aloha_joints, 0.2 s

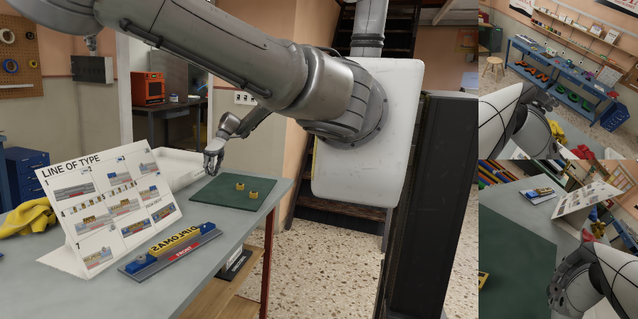R joints 66 71 -119 53 0 58 53, 614 -539 74, 6 -2 -100, 27 96 0, 18, tips 16 35 133, 25 69 135, 7 69 135, -11 45 62. L joints 96 72 -51 117 -108 78 -49, 583 99 588, 43 -70 -57, -80 -59 11, 104, tips 9 10 133, 25 -112 135, 6 -113 135, -11 -113 131. Torso joints 841. Base. Camera 59 791 542, 30 -91 -27, -94 -33 4
[1.683, 1.252, -0.888, 2.049, -1.877, 1.363, -0.856, 1.00, 0.009, 0.010, 0.133, 0.025, -0.112, 0.135, 0.006, -0.113, 0.135, -0.011, -0.113, 0.131, 1.144, 1.244, -2.077, 0.929, -0.006, 1.016, 0.929, 0.17, 0.016, 0.035, 0.133, 0.025, 0.069, 0.135, 0.007, 0.069, 0.135, -0.011, 0.045, 0.062, 0.841, 0.000, 0.000, 0.000]

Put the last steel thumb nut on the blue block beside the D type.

[1.682, 1.252, -0.888, 2.049, -1.877, 1.363, -0.856, 1.00, 0.009, 0.010, 0.133, 0.025, -0.112, 0.135, 0.006, -0.113, 0.135, -0.011, -0.113, 0.131, 1.200, 1.338, -2.037, 1.189, -0.142, 0.875, 0.814, 0.02, 0.016, 0.050, 0.128, 0.025, 0.060, 0.132, 0.006, 0.060, 0.131, -0.011, 0.045, 0.061, 0.841, 0.000, 0.000, 0.000]
